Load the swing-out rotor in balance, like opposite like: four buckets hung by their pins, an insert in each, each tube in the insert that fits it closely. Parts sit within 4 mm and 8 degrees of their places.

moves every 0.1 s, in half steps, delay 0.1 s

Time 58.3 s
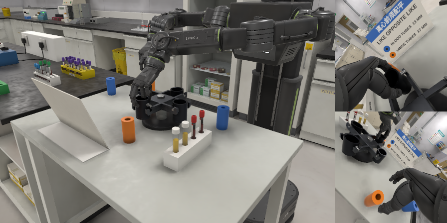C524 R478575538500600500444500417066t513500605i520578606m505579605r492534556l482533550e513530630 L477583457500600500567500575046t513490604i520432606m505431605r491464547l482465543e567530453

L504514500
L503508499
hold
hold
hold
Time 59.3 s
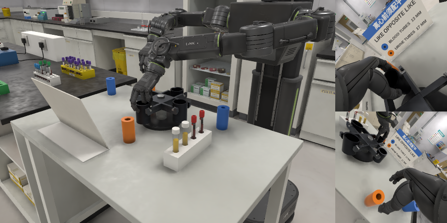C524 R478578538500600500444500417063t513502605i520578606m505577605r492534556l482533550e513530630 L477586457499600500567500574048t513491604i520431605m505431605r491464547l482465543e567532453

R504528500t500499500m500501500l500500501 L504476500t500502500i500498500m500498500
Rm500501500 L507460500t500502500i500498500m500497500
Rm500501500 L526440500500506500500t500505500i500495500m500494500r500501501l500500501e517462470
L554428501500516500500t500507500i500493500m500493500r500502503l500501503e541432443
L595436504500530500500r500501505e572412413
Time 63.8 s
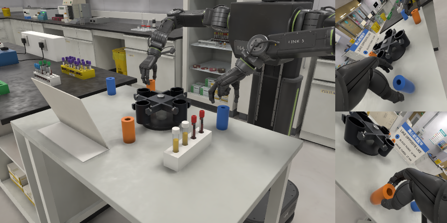C524 R478590538500600500445500417036t513513604i520561605m505561605r492533552l483533547e511530628 L547583459500600500600500493065t513500604i520422605m505422605r491466555l482467550e631523416

hold
Rt500508499r500501498l500501499
hold
Rl500501499
R504484498r499501499l500501499
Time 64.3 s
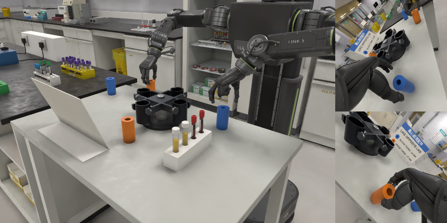C524 R478590538500600500445500417036t513513604i520561605m505561605r492534549l482534545e511530628 L547583459500600500600500493065t513500604i520422605m505422605r491466555l482467550e631523416

R504464491m500496499
R505440466t501509499
R507424431i499496499r500501499l500500499
R510414395i499495499m500495499
R515412369r500501499
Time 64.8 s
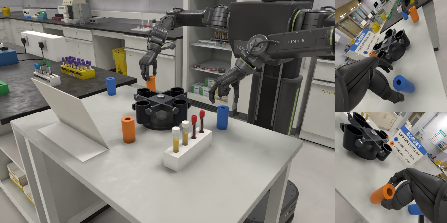C524 R479582532500600500445500417036t513513604i520561605m505561605r491535548l482535544e505527623 L547582459500600500600500494065t513500604i520422605m505422605r491466555l482467550e631523416

R531412359
R550410359e432426366
R576410370e448424367
R599412386e463424372 L503498502
R616426401499502502500e474432377
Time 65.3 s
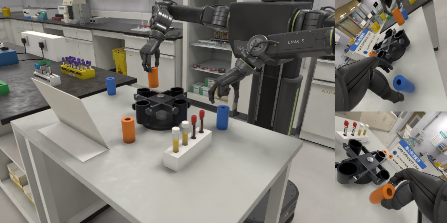C524 R486565505500600500445500417036t513513604i520561605m505561605r491536548l482535543e492513598 L547583459500600500600500494065t513500604i520422605m505422605r491466555l482467550e631523416

R623448415e485438379
R606480435e490458396
R575514458e494482425
R543526478
R521522492
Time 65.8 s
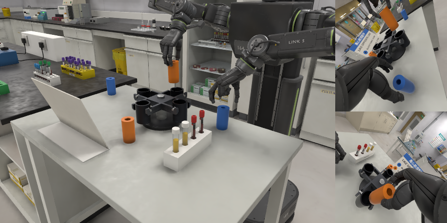C524 R506559490499600500444500417036t513513604i520561605m505561605r491536548l482535543e490505579 L547583459500600500600500494065t513500604i520422605m505422605r491466555l482467550e631523416

hold
hold
hold
R502500501
hold
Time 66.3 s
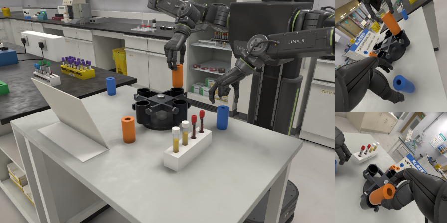C524 R507561490500600500444500417036t513513604i520561605m505561605r491536548l482535543e489506578 L547582459500600500600500493065t513500604i520422605m505422605r491466555l482467550e631523416

hold
hold
hold
hold
hold
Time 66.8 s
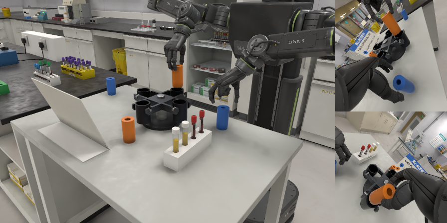C524 R507561490500600500444500417036t513513604i520561605m505561605r491536548l482535543e489506578 L547583459500600500600500494065t513500604i520422605m505422605r491466555l482467550e631523416

R499508502 L501510503t500495500i500505500m500505500
R498516503502500501500 L499522502
R498524503 L499534502t500495500m500505500
R498528503 L499538502t500496500i499501500m500502500
R501534503 L499534502t500491500i499504500m500504499r500500498l501500498
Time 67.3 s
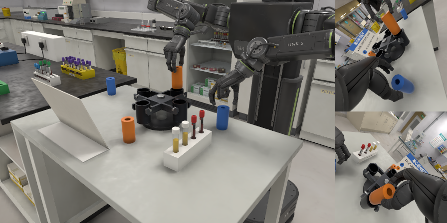C524 R507564490499600501444500417036t513513604i520561605m505561605r491536548l482535543e489508578 L547586459500600500600500493055t513495604i520427605m505427605r491466555l482467550e630525416

R501540503 L502526501t500498500i500501500m500501500r500500501l501500500
R502546501 L502516501t500501500r500500501
R502548501 Lt500504500l500500501
R502548501t499510499i500496500r500500499 Lm500499500
R502546501e495520490
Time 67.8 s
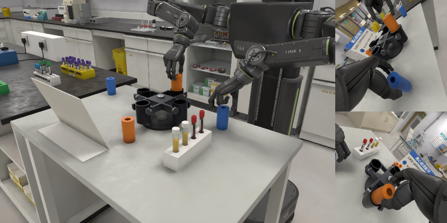C524 R507572490499600501444500417036t513513604i520561605m505561605r491536548l482535543e488512576 L547590459500600500600500493052t513493605i520428605m505428605r491466555l482467550e630528416

R503542502e495514492
R503534502e498516489
R501526503e498512496
R501518503
hold
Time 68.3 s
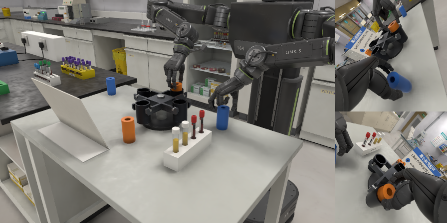C524 R507580490499600501444500417036t512513604i520561606m506561605r491536547l482535543e487515575 L547591459500600500600500493053t513493605i520428605m505428605r491466556l482467550e630528416

hold
Rt501509499
hold
hold
hold
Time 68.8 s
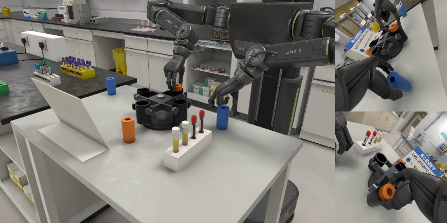C524 R507580490499600501444500417036t513513604i520561606m506561605r491536547l482535543e487515575 L547590459500600500600500494053t513493605i520428605m505428605r491466556l482467550e630528416

L501498503
L500498504
hold
hold
hold
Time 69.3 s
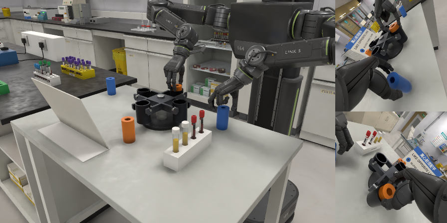C524 R507580490499600501444500417036t513513604i520561606m506561605r491536547l482535543e487515575 L547590460500600500600500493053t513493605i520428605m505428605r491466556l482467550e630528416

hold
hold
R502500501t501505499i499498499m500497499 Lt500494500i500505500m500506500
Rt501500500i500499500m500499500 Lt500489500i500511500m500511500
Rt500499500i500501500m500501500 Lt500488500i500512500m500512500
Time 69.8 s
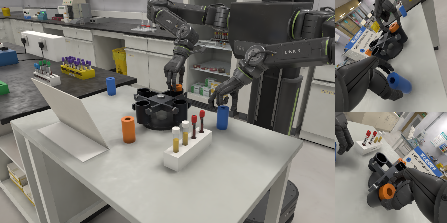C524 R507581490499600501444500417036t513512604i520561605m506561605r491536547l482535543e487515575 L547590460500600500600500493047t513491605i520431605m505431605r491466556l482467550e630528416

Rt500499500i500502500m500502500 Lt500493500m500507500
Rt500498500i500503500m500503500 Lt500498499i500499499m500500499r500500499
Rt500497500i500503500m500503500 Lt500493498i499499499m500501498r500500497l500500498
Rt500493500i500510500m500509500r500500502l500500501 Lm500501499l501500498
Rt500496500i500508500r500499503l500498505 Lt500491499i499505500m500506499l501500498
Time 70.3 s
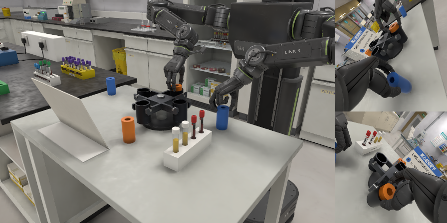C524 R507581490499600501444500417043t513509604i520565605m506565605r491536547l482535543e487515575 L547590460500600500600500493036t513485604i520436605m505436605r491466554l482467549e630528416

Rr500498506l500499504 Lt500493499r500500498l501500498
Rl500500502 Lr500500498
Rr500500503l501499502 Lt500492499r500500498l500500498
Rt500501500r500500502l501499502 Lt500494499i500502499m500504499r500500498l500500498
Rr500500502l501499502 Lr500500498
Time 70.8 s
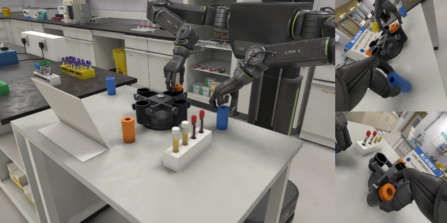C524 R507581490499600501444500417054t513506604i520572605m506572605r492534553l482533548e487515575 L547590460500600500600500493035t513485604i520438605m505437605r492466551l482467546e630528416

Li500502500r500499498l500499499
Rr500500501l500500501 Lm500503499r500499499
hold
hold
hold
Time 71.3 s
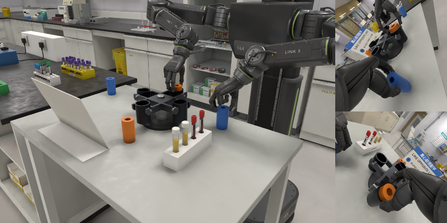C524 R507581490499600501444500417053t513507604i520572605m506572605r492534555l482532550e487515575 L547590460500600500600500493035t513485604i520437606m505436605r492465549l482466545e630528416

hold
R501500503
hold
hold
hold
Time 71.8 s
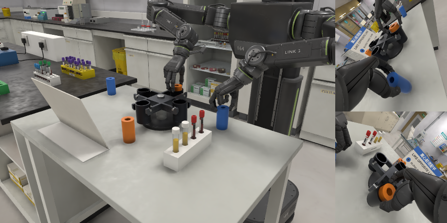C524 R507581490499600501444500417053t513507604i520572605m506572605r492534555l482532550e487516575 L547590460500600500600500493035t513485604i520437606m505436605r492465549l482466545e630528416

hold
R501480503t500497500i500503500m500503500 L502478501
R497460505t500494500i500506500m500506500 L499454502e503468499
R477446521 L493418500e502450501
R451444540 L483392501e496434502
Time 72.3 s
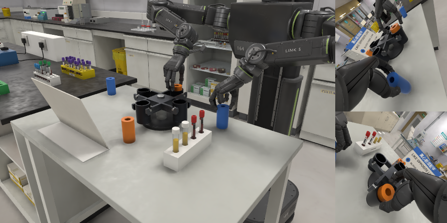C524 R506577491499600501444500417061t513503604i520576606m506576605r492534555l482532550e488513577 L546587460500600500600500494035t513485604i520437606m505436605r492465549l482466545e630524416

R420460562 L454378501i500503499m500504499e466430509
R396476581 L422376500t501492499m500505499r500499499l500499499e439430513
R381492593 L388394500i500504499e409438520
R374502597 L367416500l500499499
R373508599 L360440500r500499499
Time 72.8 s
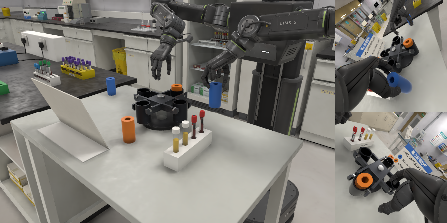C524 R489571504499600501444500417064t513501604i520578605m506578605r492534555l482533550e492516600 L534565459501600500600499493035t513485604i520438605m505437605r492464548l482465544e618511419

R374510597 L365460499501500503500t500491499i499503500l500500499
R374510597499500502500 L392486498
R375512598 L423504498
R375512598 L458512499
R375514598
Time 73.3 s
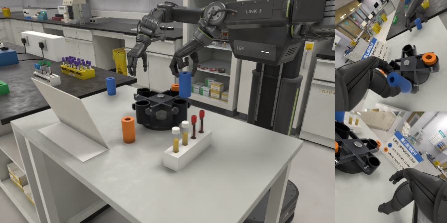C524 R464574523500600500444500417065t513501604i520578605m506578605r492534555l482533550e500523615 L511560459501600501600499493035t513485604i520438605m505437605r492464548l482465543e601511424

R375514598500500500500
R377518595 L501502498
R383522589e495500490
R396526581501500503500e489498484
R420528562e487496480
